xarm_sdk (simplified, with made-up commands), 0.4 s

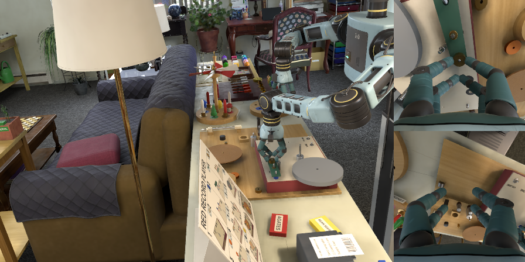R 341 -199 182, 0 0 -100, -35 94 0, 45, tips 18 -30 131, 19 31 131, -19 30 131, -19 -31 131. L 448 156 94, 0 0 -100, 98 -22 0, 17, tips 19 16 130, 19 -17 130, -19 -6 127, -19 6 127. Base. Camera 638 1358 772, 6 -91 -42, -100 -2 -10
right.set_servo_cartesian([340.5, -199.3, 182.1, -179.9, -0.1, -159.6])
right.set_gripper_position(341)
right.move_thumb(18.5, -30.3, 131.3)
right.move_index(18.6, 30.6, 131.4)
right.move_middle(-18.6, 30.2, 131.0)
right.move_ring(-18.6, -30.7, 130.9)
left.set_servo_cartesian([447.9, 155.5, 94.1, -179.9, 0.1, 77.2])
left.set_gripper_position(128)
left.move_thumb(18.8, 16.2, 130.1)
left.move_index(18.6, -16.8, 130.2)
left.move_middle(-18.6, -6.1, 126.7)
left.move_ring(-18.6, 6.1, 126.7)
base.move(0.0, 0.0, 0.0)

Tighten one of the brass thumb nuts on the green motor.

right.set_servo_cartesian([340.8, -199.1, 182.1, -179.9, -0.1, -159.6])
right.set_gripper_position(340)
right.move_thumb(18.5, -29.9, 131.3)
right.move_index(18.6, 30.2, 131.3)
right.move_middle(-18.6, 30.2, 131.2)
right.move_ring(-18.6, -30.3, 131.3)
left.set_servo_cartesian([449.9, 155.5, 95.6, -179.8, 0.0, 83.8])
left.set_gripper_position(126)
left.move_thumb(18.8, 16.8, 130.2)
left.move_index(18.6, -18.4, 130.2)
left.move_middle(-18.6, -7.6, 126.7)
left.move_ring(-18.6, 6.7, 126.7)
